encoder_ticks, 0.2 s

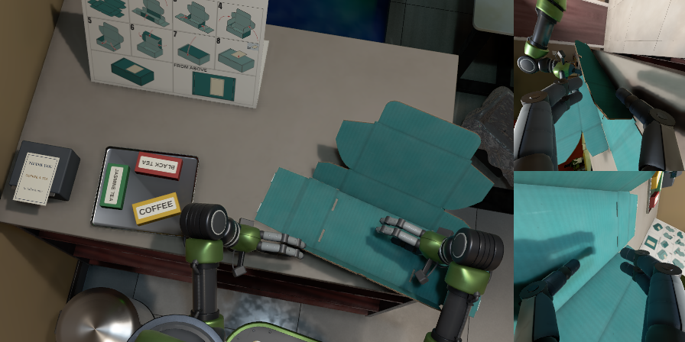R joints -3 2 114 14 -112 -73, 480 -67 45, 13 79 -60, 8 60 80, 58, tips 0 -37 145, 12 38 147, -12 38 147. L joints 20 -15 124 33 -113 -89, 367 129 59, 14 -94 -32, -5 32 -95, 48, tips 0 33 146, 12 -32 146, -12 -32 146. Torso joints 570. Base. Camera 134 137 1365, 28 9 -96, 33 -94 0
2016,2074,3343,2203,773,1221,58,0,-37,145,12,38,147,-12,38,147,2275,1882,3459,2427,764,1034,48,0,33,146,12,-32,146,-12,-32,146,570,0,0,2048

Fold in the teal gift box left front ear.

2017,2070,3331,2203,783,1220,92,0,-71,141,12,38,146,-12,39,146,2274,1922,3432,2436,759,1042,49,0,33,146,12,-33,146,-12,-32,146,569,0,0,2048
